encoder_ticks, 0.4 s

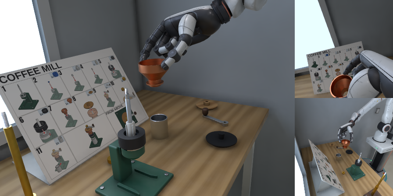R joints 12 3 130 85 41 -70, 618 91 1042, 19 73 -65, 97 -25 1, 48, tips 21 19 177, 21 114 178, 9 64 89, -15 61 79, -31 60 72. Torso joints 507. Base. Camera 230 577 1168, 62 -70 -35, -77 -64 -8
2180,2080,3530,3015,2513,1250,48,21,19,177,21,114,178,9,64,89,-15,61,79,-31,60,72,507,0,0,2048

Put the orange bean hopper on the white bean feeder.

2089,2008,3510,2874,2525,1409,33,22,38,175,23,96,176,9,64,89,-15,62,79,-30,59,73,507,0,0,2048
